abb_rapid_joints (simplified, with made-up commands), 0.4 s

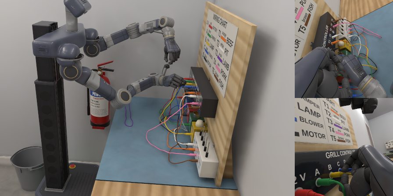R joints -16 58 -51 50 118 100 -50, 670 -55 244, 91 -35 -23, -11 -73 67, 0, tips 14 37 105, 19 53 109, 6 45 63, -10 43 56, -22 42 51. L joints 20 111 -79 58 117 -78 -24, 563 18 332, -2 3 -100, -40 92 3, 10, tips 18 -29 106, 18 -65 108, 7 -43 74, -10 -40 66, -21 -39 60. Torso joints 559. Base. Camera 486 -1471 786, -2 91 -41, 100 5 7
T_ROB_R: MoveAbsJ [-16.3,57.8,-51.1,50.2,117.6,99.5,-49.9], v10, fine, tool0;
T_ROB_R: g_MoveTo 0.0;
T_ROB_R: Set_thumb [14.4,36.7,104.7];
T_ROB_R: Set_index [18.8,52.9,108.8];
T_ROB_R: Set_middle [6.1,44.7,62.8];
T_ROB_R: Set_ring [-10.3,42.6,56.3];
T_ROB_R: Set_little [-21.8,41.6,51.3];
T_ROB_L: MoveAbsJ [20.2,111.0,-79.2,57.6,117.4,-77.8,-23.8], v10, fine, tool0;
T_ROB_L: g_MoveTo 9.9;
T_ROB_L: Set_thumb [17.7,-29.2,106.0];
T_ROB_L: Set_index [17.5,-64.8,107.5];
T_ROB_L: Set_middle [6.6,-43.4,73.8];
T_ROB_L: Set_ring [-10.2,-40.0,66.1];
T_ROB_L: Set_little [-21.5,-38.6,59.9];
Set_torso [559.1];
Set_base [0.0,0.0,0.0];

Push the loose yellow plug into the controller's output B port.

T_ROB_R: MoveAbsJ [-16.8,58.9,-50.5,47.3,118.3,98.1,-48.7], v30, fine, tool0;
T_ROB_R: Set_thumb [19.8,54.2,95.8];
T_ROB_R: Set_index [23.0,34.4,95.8];
T_ROB_R: Set_middle [6.1,44.6,63.1];
T_ROB_R: Set_ring [-10.5,42.9,56.0];
T_ROB_R: Set_little [-21.1,41.3,52.0];
T_ROB_L: MoveAbsJ [19.8,110.8,-79.3,57.0,117.3,-77.9,-24.1], v10, fine, tool0;
T_ROB_L: g_MoveTo 10.3;
T_ROB_L: Set_thumb [17.0,-28.7,106.7];
T_ROB_L: Set_index [17.5,-64.7,107.5];
T_ROB_L: Set_middle [6.6,-43.5,74.0];
T_ROB_L: Set_ring [-10.3,-40.0,65.7];
T_ROB_L: Set_little [-21.2,-38.6,59.9];
